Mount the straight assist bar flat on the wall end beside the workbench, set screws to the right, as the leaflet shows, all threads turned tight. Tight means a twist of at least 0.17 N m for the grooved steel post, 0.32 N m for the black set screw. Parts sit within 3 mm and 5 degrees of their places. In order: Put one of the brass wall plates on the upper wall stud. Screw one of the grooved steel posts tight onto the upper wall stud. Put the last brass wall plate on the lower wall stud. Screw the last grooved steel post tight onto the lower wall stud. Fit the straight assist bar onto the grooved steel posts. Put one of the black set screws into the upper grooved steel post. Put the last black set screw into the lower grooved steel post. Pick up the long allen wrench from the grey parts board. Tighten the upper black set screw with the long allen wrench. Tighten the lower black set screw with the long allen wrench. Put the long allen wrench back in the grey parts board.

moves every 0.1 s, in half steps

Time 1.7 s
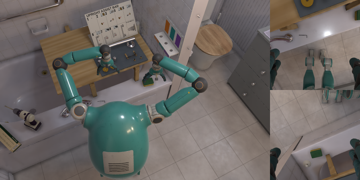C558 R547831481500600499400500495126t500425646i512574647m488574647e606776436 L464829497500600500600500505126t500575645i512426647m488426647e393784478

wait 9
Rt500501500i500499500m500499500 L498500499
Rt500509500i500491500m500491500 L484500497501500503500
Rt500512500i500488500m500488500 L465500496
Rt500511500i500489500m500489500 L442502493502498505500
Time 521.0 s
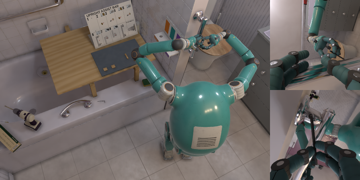C558 R636812547413501451543548424000t500492645i512507646m488508646e731829518 L622781528578539550467592479022t500520645i512481647m488481647e516800515

R514536471587500536500
R513546469606500547500
R510554476610500548500
R505560489610500548500
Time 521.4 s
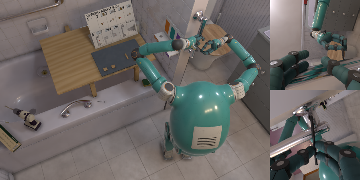C558 R639820542411507454524592468000t500492645i512507646m488508646e735839512 L622781528578539550467592479022t500520645i512481647m488481647e516800514

R499560502610500548500e493568480
R494558515611498546500
R490554524611500546500
R483546534610500548500
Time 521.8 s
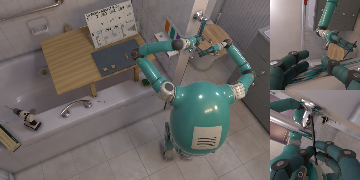C558 R638832543408510461489587547000t500492645i512507646m488508646e731854509 L622781528578539550467592479022t500520645i512481647m488481647e516800515

R481536540602500545500
R487522527565500527500
R494508510524500510500
Lm500500501
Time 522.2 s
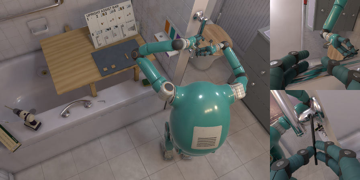C558 R635839549406507466472541587000t500492645i512507646m488508646e723863509 L622781528578539550467592479022t500520645i512481647m488481647e516800515

hold
hold
R496500498
R493500497499500497500 Lm500500499
R493502497
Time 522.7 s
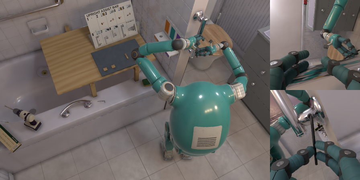C558 R634839549406507466472541587000t500492645i512507646m488508646e723863509 L622781528578539550467592479022t500520645i512481647m488481647e516800515

R494500498
R497498497496500498500
R499498493493500497500
R499498493491500496500
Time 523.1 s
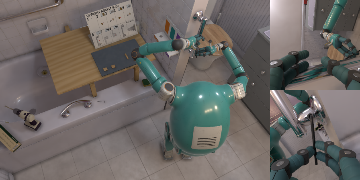C558 R634839548406508466473544586000t500492645i512507646m488508646e724863509 L622781528578539550467592479022t500520645i512481647m488481646e516800515

R500498496489500495500
R500496496487498495500
R500496496487498495500
hold
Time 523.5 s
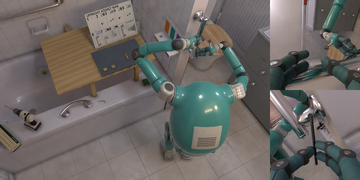C558 R634838546407508465474552581000t500492645i512507646m488508646e724862509 L622781528578539550467592479022t500520645i512481647m488481646e516800515

R501500498
hold
hold
R506486485460500481500e527470498
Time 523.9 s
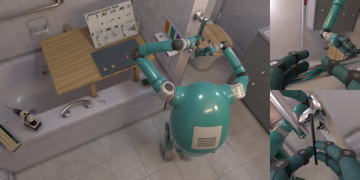C558 R634838546407508465474553581000t500492645i512507646m488508646e725862509 L622781528578539550467592479022t500520645i512481647m488481646e516800515

R512472470421500465500e544446499
R514460471409502459500 Lm500500501
R509456478408500461500
R505452487406500461500
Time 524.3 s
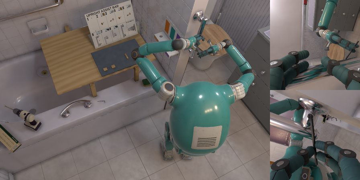C558 R636830540409510459495594533000t500492645i512507646m488508646e733850510 L622781528578539550467592479022t500520645i512481647m488481647e516800515

R502448494407500459500
R498448504407500459500
R495450513406500461500
R491454522406500461500e490446524 Lm500500499
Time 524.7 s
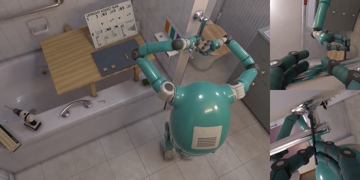C558 R636820540412507454522594473000t500492645i512507646m488508646e734837514 L622781528578539550467592479022t500520645i512481647m488481647e516800515

R488460528410500460500
R488470528425500466500
R489480521443500476500 Lm500499500
R495490513469500487500
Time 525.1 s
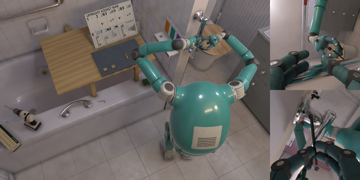C558 R634813545413502451542554427000t500492645i512507646m488508646e730829518 L622781528578539550467592479022t500520645i512481647m488481646e516800514

hold
R504500502
R506500502
R511500505
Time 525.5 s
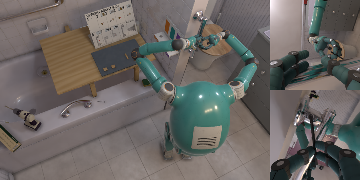C558 R634812547413501451544545423000t500492645i512507646m488508646e730829519 L622781528578539550467592479022t500520645i512481647m488481646e516800514

R516502503507502503500
R518516488546502519500
R517536470587500536500
R513548469606498547500e521548470
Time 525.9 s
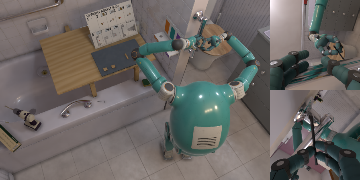C558 R638816544412504452535574442000t500492645i512507646m488508646e733833515 L622781528578539550467592479022t500520645i512481647m488481646e516800514

R509554478610498548500
R503558488610500548500
R500560500610500548500
R494558515611500546500
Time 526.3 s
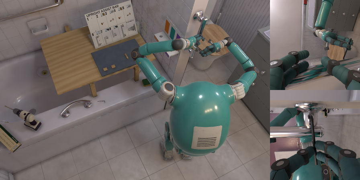C558 R639826541410509457506600508000t500492645i512507646m488508646e734847510 L622781528578539550467592479022t500520645i512481647m488481646e516800515

R489554526611500546500e469568491
R483546534610500548500e458564497
R482536538602500545500e451558503
R487522527565500527500
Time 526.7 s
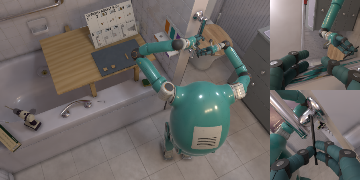C558 R636838548406507465474551582000t500492645i512507646m488508646e725861509 L622781528578539550467592479022t500520645i512481647m488481646e516800514

R494508510524500510500
hold
hold
R496500498 Lm500500501
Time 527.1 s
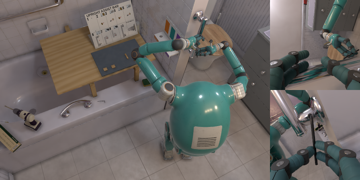C558 R635839549406507466472541587000t500492645i512507646m488508646e724862509 L622781528578539550467592479022t500520645i512481647m488481646e516800514

R493500497
R493500497501500498500
R494500500
R497500497496500498500
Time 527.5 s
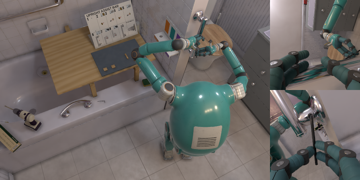C558 R634839548406508466472541587000t500492645i512507646m488508646e723862509 L622781528578539550467592479022t500520645i512481647m488481647e516800514

R499498493493500497500
R499498493489500495500 Lm500500499
R500498496487500495500
R500498496487500495500
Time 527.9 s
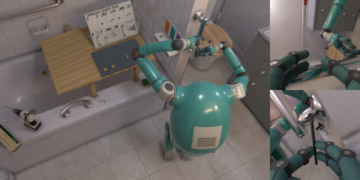C558 R633838547406508466473548584000t500492645i512507646m488508646e724862509 L622781528578539550467592479022t500520645i512481647m488481647e516800514

R502496496489500495500 Lm500499500
R501496498493500497500
hold
R500500500
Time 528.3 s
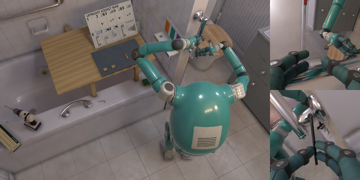C558 R634838546407508465475553581000t500492645i512507646m488508646e725861509 L622781528578539550467592479022t500520645i512481647m488481646e516800514

hold
R501498498493500497500
R506486485461498484500
R512472472427498467500
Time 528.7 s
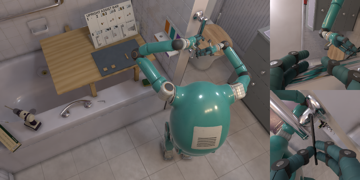C558 R635836544408509463479570568000t500492645i512507646m488508646e727859509 L622781528578539550467592479022t500520645i512481647m488481646e516800514

R512462472410500460500
R507456477409502459500
R505452487407500459500
R502448494406500461500e515434517
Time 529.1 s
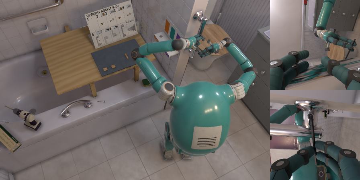C558 R637826539411509456507600507000t500492645i512507646m488508646e733846511 L622781528578539550467592479022t500520645i512481647m488481646e516800514

R498450504406500461500e507436518
R495452513407500459500
R490454520407500459500
R487460527410500460500
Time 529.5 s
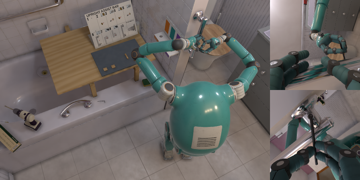C558 R635815542413504452535575444000t500492645i512507646m488508646e733834515 L622781528578539550467592479022t500520645i512481647m488481646e516800514

R488470528424500468500
R491480522443500476500
R495490513469500487500
hold
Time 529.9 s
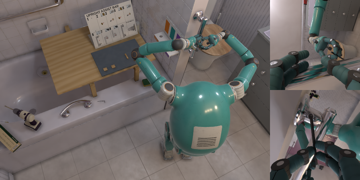C558 R634812546413500451544545422000t500492645i512507646m488508646e730829519 L622781528578539550467592479022t500520645i512481647m488481646e516800514

R504500502
R506500502 Lm500499501
R511500505
R516502503507500503500
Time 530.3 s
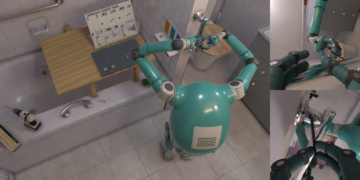C558 R635812547413500451544546423000t500492645i512507646m488508646e730829519 L622781528578539550467592479022t500520645i512481647m488481647e516800514

R518516488546502519500
R516536472587502536500e524532473
R513548469604500546500e521544472
R510554476610498548500 Lm500500499
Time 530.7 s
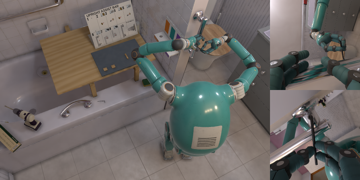C558 R638820542412506454524592467000t500492645i512507646m488508646e734835514 L622781528578539550467592479022t500520645i512481647m488481647e516800514

R505558489611498546500
R499560502611500546500
R494558515610500548500
R490554524610500548500e470570489
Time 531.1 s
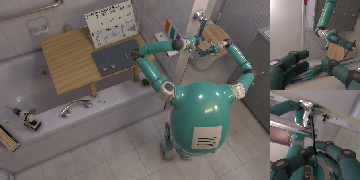C558 R638832543409510461489588547000t500492645i512507646m488508646e732851509 L622781528578539550467592479022t500520645i512481647m488481646e516800515

R483546534610500548500e460564498 Lm500500501
R479536539603500543500e450556505
R487520527565500527500
R496506509524500510500
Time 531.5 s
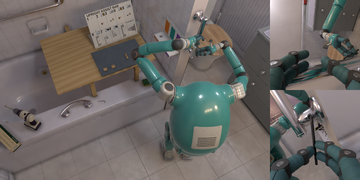C558 R635839549406508466472542586000t500492645i512507646m488508646e724862509 L622781528578539550467592479022t500520645i512481647m488481647e516800514

hold
hold
R496500500500500500500
R492500499
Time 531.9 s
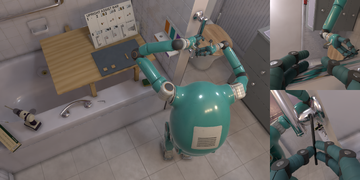C558 R635839549406508466472541587000t500492645i512507646m488508646e724862509 L622781528578539550467592479022t500520645i512481647m488481647e516800514

R490502498 Lm500500499
R493502497
R497500497496500498500
R499498493493500497500
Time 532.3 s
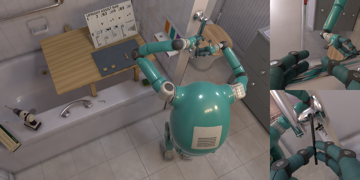C558 R633839548406508466472542586000t500492645i512507646m488508646e723863509 L622781528578539550467592479022t500520645i512481647m488481646e516800514

R499496493491500496500
R500498496489500495500
R502498496487500495500
R502496496487500495500
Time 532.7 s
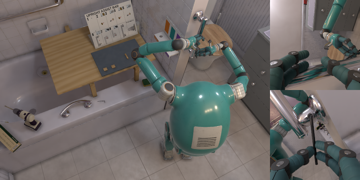C558 R633838547407508465474551582000t500492645i512507646m488508646e724862509 L622781528578539550467592479022t500520645i512481647m488481646e516800514

Lm500499501
hold
R500500500
hold
R501498498493500497500
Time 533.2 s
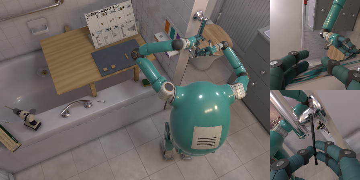C558 R634838546407508465474553581000t500492645i512507646m488508646e725861509 L622781528578539550467592479022t500520645i512481647m488481647e516800514

R506486485462500482500
R510472472427500467500
R512462470410500462500
R509456478406500461500e531436509
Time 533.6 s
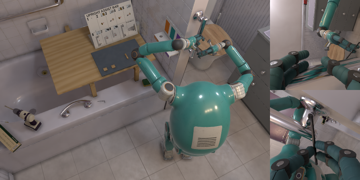C558 R636833541408510461488586549000t500492645i512507646m488508646e731853509 L622781528578539550467592479022t500520645i512481647m488481647e516800514

R505452487407500459500e522432516
R502448494407500459500e515436515
R497448503406500461500e505440519 Lm500500499
R493450512406500461500
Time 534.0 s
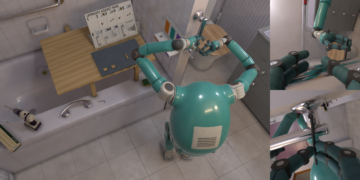C558 R636820540412507454521594474000t500492645i512507646m488508646e734839513 L622781528578539550467592479022t500520645i512481647m488481647e516800515

R491456522409500459500
R488460528410500460500
R488470528424500468500
R489480521443500476500
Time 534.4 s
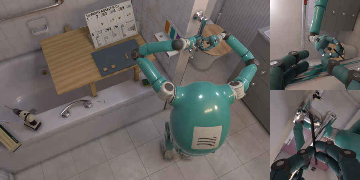C558 R634813545413502451540559430000t500492645i512507646m488508646e731831518 L622781528578539550467592479022t500520645i512481647m488481646e516800515

R495490513469500487500 Lm500500501
hold
R504500502498500499500
R506500502
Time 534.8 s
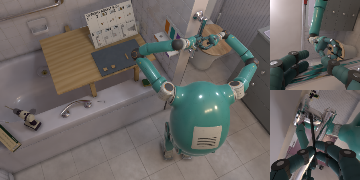C558 R634812546413500451544546423000t500492645i512507646m488508646e730829519 L622781528578539550467592479022t500520645i512481647m488481647e516800515

R511500505
R514502502509500504500
R518516488546502519500
R516536472586500538500e525532471
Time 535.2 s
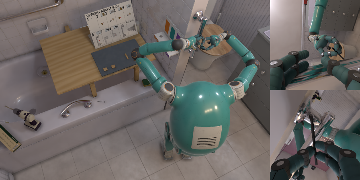C558 R636813546413502451540559430000t500492645i512507646m488508646e732831517 L622781528578539550467592479022t500520645i512481647m488481647e516800515

R513548469606500547500
R510554476610500548500
R505560489611500546500
R499560502611500546500 Lm500500499
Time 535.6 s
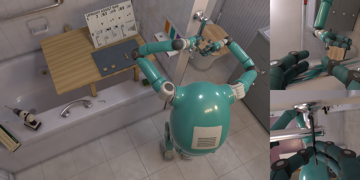C558 R639825541411508456510599498000t500492645i512507646m488508646e735842511 L622781528578539550467592479022t500520645i512481647m488481647e516800514

R494558515610498548500
R489554526610498548500e468568493
R483546536610500548500t500528482i500476487m500477487
R482536538603500543500
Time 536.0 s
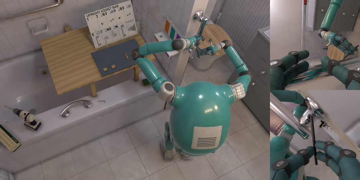C558 R636837547407508464475559577000t500492645i512507647m488508646e728858509 L622781528578539550467592479022t500520645i512481647m488481646e516800515

R487520525565500527500
R494506510524500510500
Lm500500501
hold
hold
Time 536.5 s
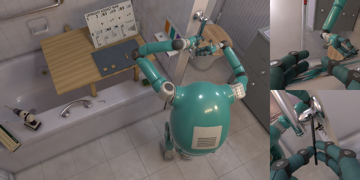C558 R635839549406508466471540587000t500492645i512507647m488508646e723862510 L622781528578539550467592479022t500520645i512481647m488481647e516800515

R497500497
R493502495499502502500
R493502497
R494500500
